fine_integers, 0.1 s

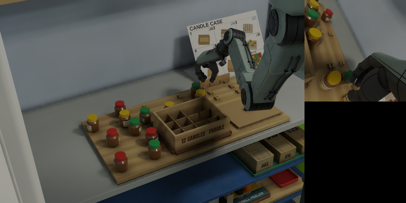R 641 -334 956, 6 -20 -98, 96 27 0, 17, tips 19 38 148, 31 74 150, 9 74 150, -13 48 80. Base. Camera -394 895 1860, 64 -55 -54, -68 -74 -5
64103,-33416,95574,17895,23693,-1843,1728,1914,3794,14841,3077,7424,14995,855,7440,14990,-1331,4846,7963,0,0,0

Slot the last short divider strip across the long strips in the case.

66195,-37935,95571,20110,21710,-2364,1761,1916,3759,14837,3077,7447,14969,857,7446,14987,-1334,4845,7973,13,0,-1
